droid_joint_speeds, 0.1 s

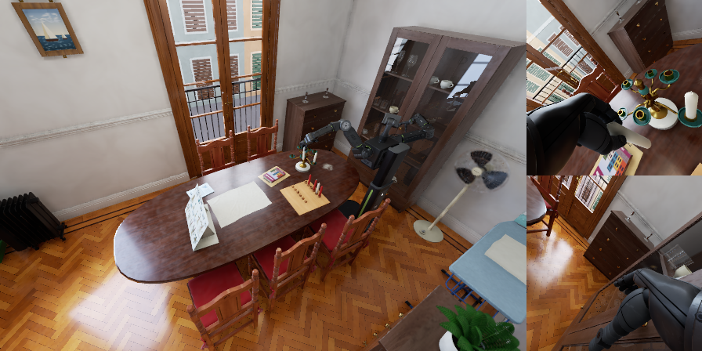R joints 59 134 -67 90 -43 61 133, 215 -644 343, 0 0 -100, 100 0 0, 81, tips 13 -10 103, 18 89 104, 3 90 105, -11 90 102, -24 88 86. L joints 146 18 120 85 -118 -68 -102, 428 542 350, -4 -1 -100, -96 27 3, 13, tips 13 -26 105, 20 -52 105, 5 -50 105, -9 -36 47, -18 -35 43. Torso joints 705. Base. Camera -795 1778 1497, 63 -41 -66, -52 -85 3

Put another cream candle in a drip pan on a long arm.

[0.00, 0.00, 0.00, 0.00, 0.00, 0.00, 0.00, 0.00, 0.000, 0.000, 0.000, 0.000, 0.000, 0.000, 0.000, 0.000, 0.000, 0.000, 0.000, 0.000, 0.000, 0.000, 0.000, -0.57, -0.22, 0.04, -0.58, 0.34, 0.26, 1.18, 1.00, 0.000, 0.000, 0.000, 0.000, 0.000, 0.000, 0.000, 0.000, 0.000, 0.000, 0.000, 0.000, 0.000, 0.000, 0.000, 0.000, 0.000, 0.000, 0.00]
